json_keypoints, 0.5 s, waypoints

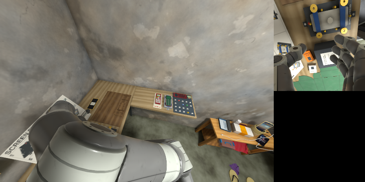R 246 490 178, 0 0 -100, -50 -87 0, 65, tips 0 -45 176, 30 45 178, 0 43 178, -30 42 178. Base. Camera 19 153 831, 67 -3 -74, -5 -100 0
{"arm": {"points": [246.8, 489.8, 298.3, 267.6, 527.3, 178.3, 225.0, 453.4, 178.2], "thumb": [0.0, -45.5, 176.4], "index": [30.3, 44.7, 178.5], "middle": [0.0, 43.2, 178.1], "ring": [-30.3, 41.9, 178.4]}, "base": [0.0, 0.0, 0.000]}

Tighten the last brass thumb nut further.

{"arm": {"points": [246.6, 490.2, 306.3, 269.7, 531.0, 186.2, 222.9, 449.6, 186.3], "thumb": [0.0, -50.1, 176.3], "index": [30.3, 48.5, 178.4], "middle": [0.0, 48.1, 178.1], "ring": [-30.3, 48.3, 178.2]}, "base": [0.0, 0.2, 0.000]}
